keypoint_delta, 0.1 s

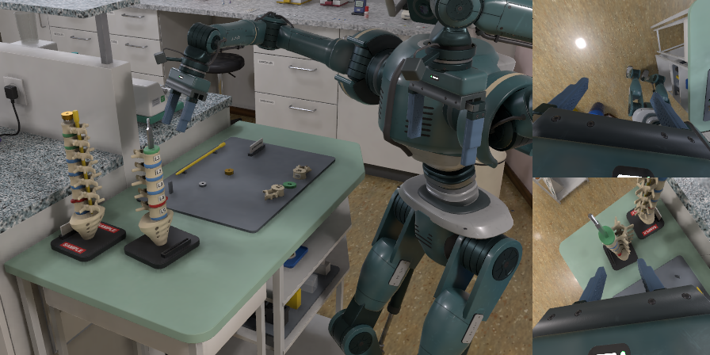R -228 529 1383, -37 89 -29, -62 -1 78, 56. L 257 378 880, 0 100 0, -46 0 89, 110. Base. Camera 1639, -1 44 90, 100 2 0

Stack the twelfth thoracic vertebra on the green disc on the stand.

R533509527473504513506504543 L500500500 B500500500
